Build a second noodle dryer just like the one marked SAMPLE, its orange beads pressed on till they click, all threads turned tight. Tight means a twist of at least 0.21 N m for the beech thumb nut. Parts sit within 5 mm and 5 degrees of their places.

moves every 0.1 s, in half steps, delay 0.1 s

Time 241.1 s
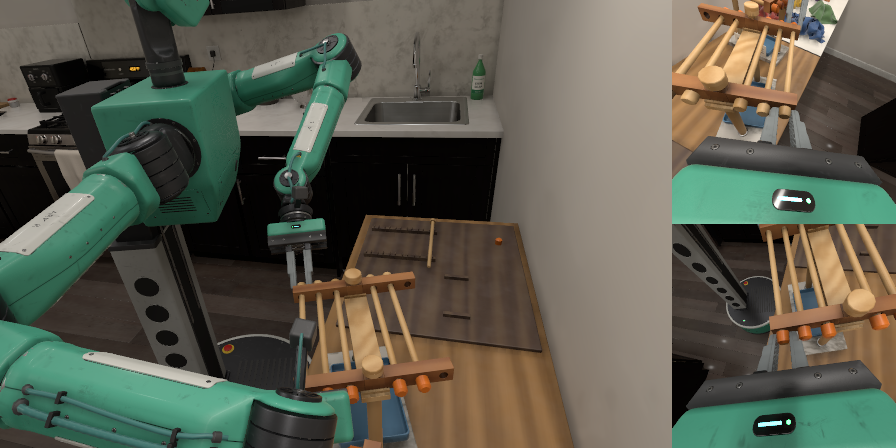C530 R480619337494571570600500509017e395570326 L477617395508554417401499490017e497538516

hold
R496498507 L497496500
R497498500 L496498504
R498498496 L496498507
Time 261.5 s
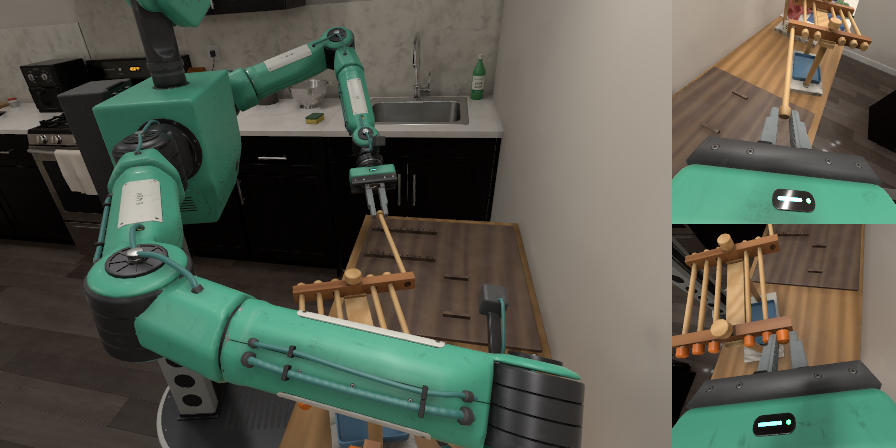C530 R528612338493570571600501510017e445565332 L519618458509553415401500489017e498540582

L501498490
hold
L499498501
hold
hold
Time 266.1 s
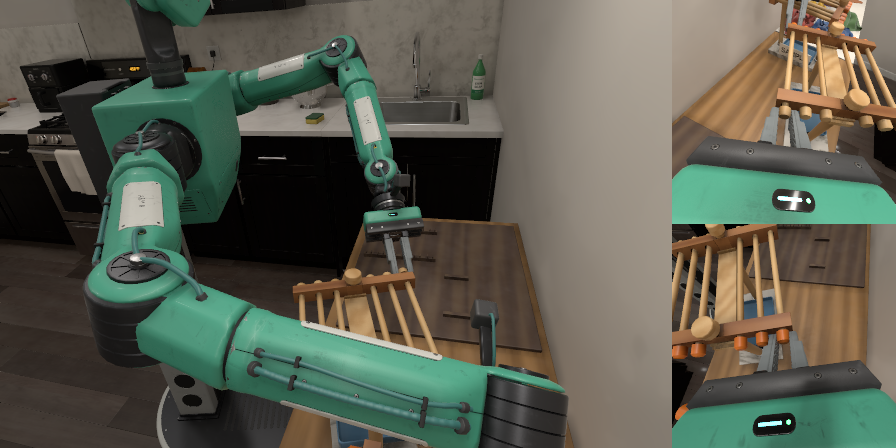C530 R528620341493570571599500510017e444566331 L525617402509554416401500490017e500541526

L497498500
hold
hold
R497498503 L497498497
L498498496
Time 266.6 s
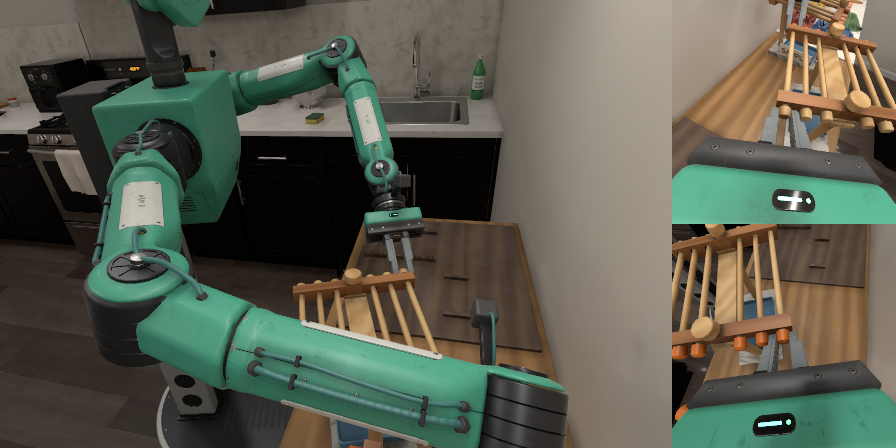C530 R528620341493570571599500510017e444566331 L525617402509554416401500490017e500541526

R498498506 L498498496
R498496506500500500510 L499496499500500500510
R498496506500500500506 L499496501500500500506
R497496500 L498498506
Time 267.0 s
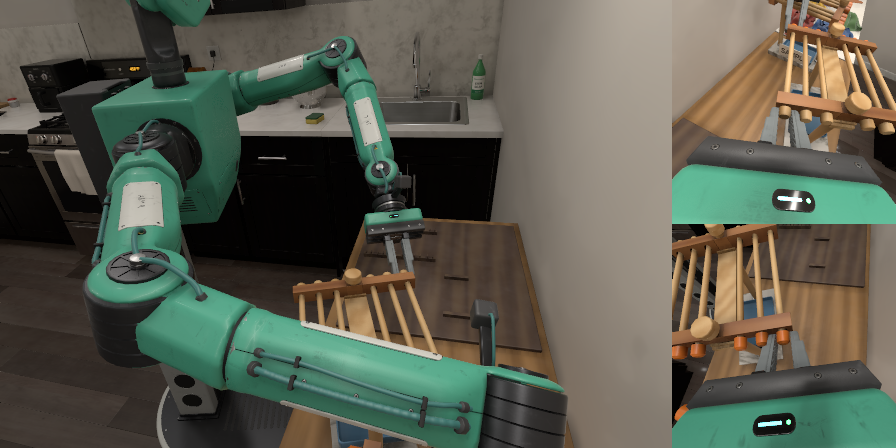C530 R528620341493571570599500510026e444566331 L525617401509554416401500490027e500541525

R498498490 L495498514
R499496483 L494498519
R499496480 L496498520
R499496483 L495498517
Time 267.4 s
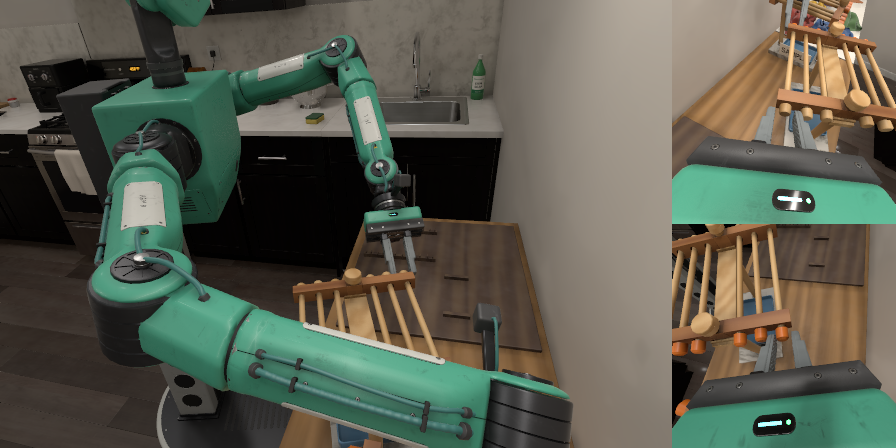C530 R528619338493570571599500510023e446566332 L524617403509554416401500489024e501541528

R498498490 L498496511
L498498506
L497498503
R497498503500500500477 L497498503500500500477
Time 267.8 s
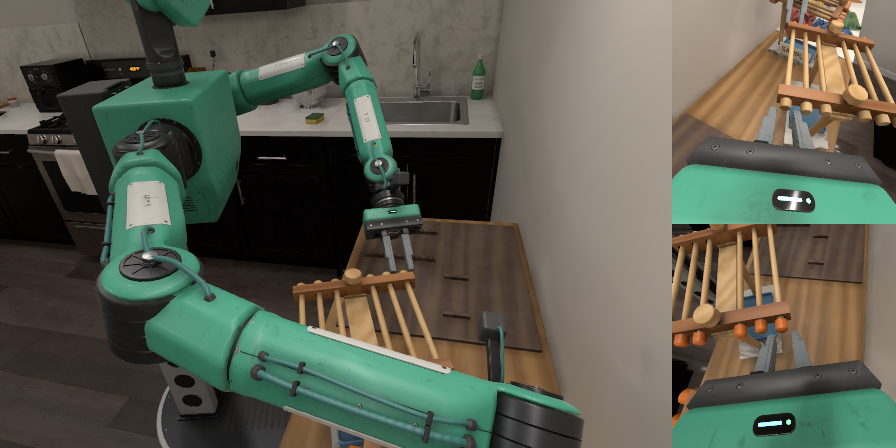C530 R528620336493570571599500510023e446567332 L524617405509554416401500490023e501540529

hold
R497496503
hold
R497496503 L497498500
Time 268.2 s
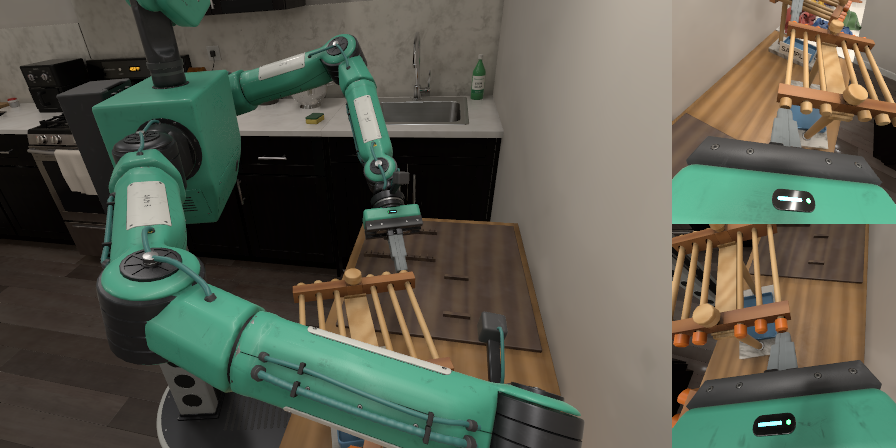C530 R528620336492570571599500510000e447567332 L524617405509554416401500490000e501540529

R496498510 L497498495
R497498516 L499498489
R495496517 L499498489
R498496520 L498496487
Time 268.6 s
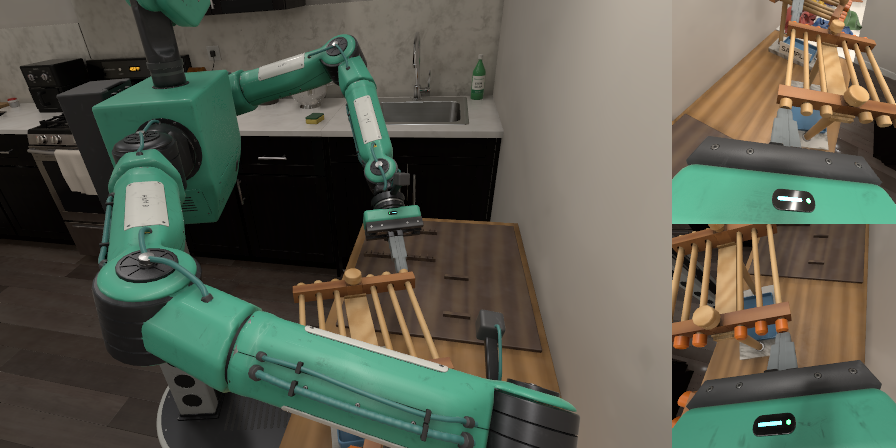C530 R528620337493571570600500510000e446567332 L525617404509554416401500490000e501540528

R498496523 L498496485
R497498524
L496496483
R500498524503498500500 L496496483
